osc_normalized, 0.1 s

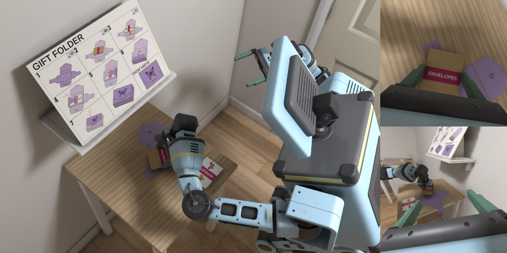R 456 -234 269, 70 69 -20, 71 -64 28, 110. L 635 134 49, 34 30 -89, 65 -76 -1, 87. Base. Camera 253 774 1311, 22 -53 -82, -91 -42 2

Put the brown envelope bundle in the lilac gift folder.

[0.000, 0.000, 0.000, 0.000, 0.000, 0.000, -1.00, 0.000, -0.049, -0.001, 0.001, -0.001, 0.108, -0.53, 0.000, 0.000, 0.000]
